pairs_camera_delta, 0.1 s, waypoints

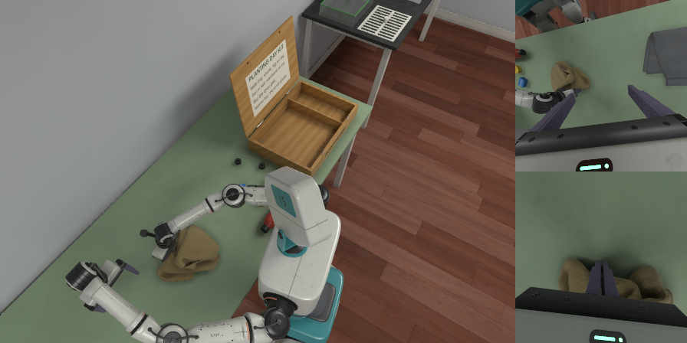R -401 367 1702, -17 52 84, 36 -76 55, 3. L -449 392 1293, 11 42 90, -52 80 -30, 128. Base. Camera 1621, 0 -58 -81

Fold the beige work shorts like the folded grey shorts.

R: position x=-3 y=-18 z=-19 rotation rx=-0.2 ry=+0.2 rz=-0.7 grip=-3 | L: position x=+0 y=+0 z=+1 | base forward=+0 left=+0 turn_left=+0.0
